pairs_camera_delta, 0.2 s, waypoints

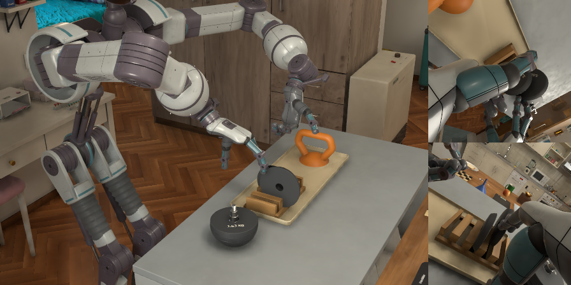R 93 73 1827, 21 92 34, 82 3 -58, 119, tips 21 -14 151, 34 127 155, 9 134 153. L 209 -56 1881, -53 40 -75, -3 -89 -45, 0, tips 123 -79 91, 30 -60 149, 7 -61 148. Base. Camera 1004, -3 -89 -45

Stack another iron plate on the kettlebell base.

R: position x=+3 y=+1 z=-1 rotation rx=+0.0 ry=-0.3 rz=+0.2 thumb thumb_x=+0 thumb_y=+0 thumb_z=+0 index index_x=-2 index_y=+13 index_z=-5 middle middle_x=+3 middle_y=-4 middle_z=+1 | L: position x=+1 y=+1 z=-1 rotation rx=+0.1 ry=+0.3 rz=+0.4 thumb thumb_x=+0 thumb_y=+0 thumb_z=+0 index index_x=+0 index_y=+0 index_z=+0 | base forward=+0 left=+0 turn_left=+0.0
